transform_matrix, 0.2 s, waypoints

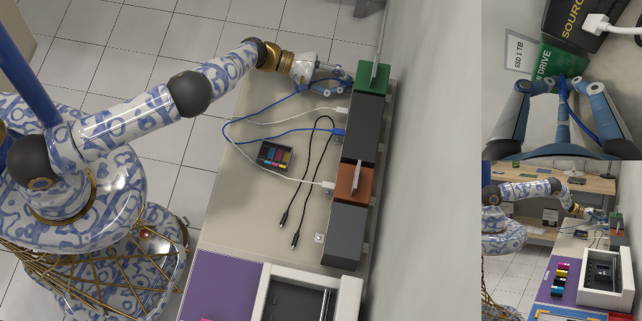R 546 562 40, 96 19 -22, -24 7 -97, 4, tips 0 -10 144, 4 7 143, -6 9 143. Base. Camera 679 -270 1303, -21 37 -90, 91 41 -4
matrix: 0.167 -0.236 0.957 0.546 -0.979 0.074 0.189 0.562 -0.116 -0.969 -0.218 0.040; gripper: 0.004; thumb: 0.000 -0.010 0.144; index: 0.004 0.007 0.143; middle: -0.006 0.009 0.143
base: 0.000 0.000 0.000

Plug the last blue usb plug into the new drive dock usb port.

matrix: 0.160 -0.245 0.956 0.560 -0.981 0.072 0.183 0.560 -0.113 -0.967 -0.228 0.034; gripper: 0.040; thumb: 0.000 0.021 0.121; index: -0.028 -0.016 0.107; middle: 0.028 -0.016 0.107
